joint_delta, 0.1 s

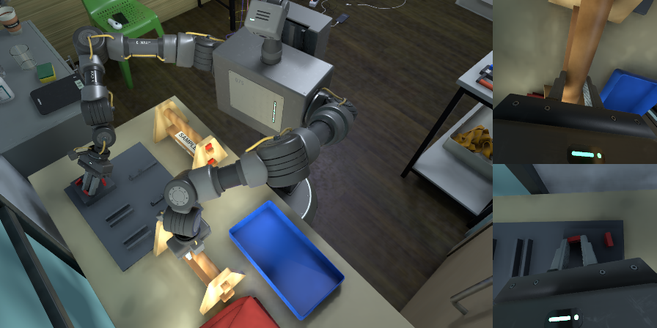R joints 109 47 -122 108 -45 -27 -38, 651 -323 853, 67 3 -75, 4 -100 -1, 23. L joints 120 5 -129 74 -63 39 -123, 614 133 920, -1 0 -100, -98 18 1, 32. Torso joints 595. Base. Camera 810 467 1880, -45 -34 -83, -60 80 0

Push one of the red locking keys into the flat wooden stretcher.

R506485503501470489550477 L499499499498500500499491 B500500500
